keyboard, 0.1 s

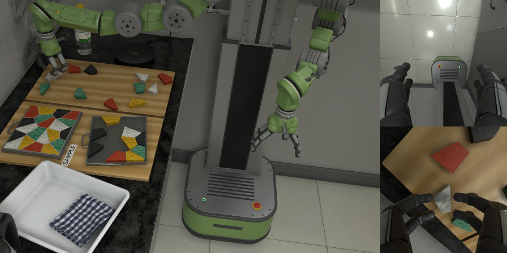R -474 937 1351, 0 100 0, 74 1 -68, 35, tips 18 -26 130, 18 25 131, -18 25 131, -18 -25 131. L 353 952 995, 0 100 0, -99 0 10, 126, tips 18 74 147, 18 -74 147, -18 -74 147, -18 74 147. Base. Camera 978, 4 66 75, 100 -7 0

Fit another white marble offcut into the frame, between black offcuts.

R> f3 s1 x1
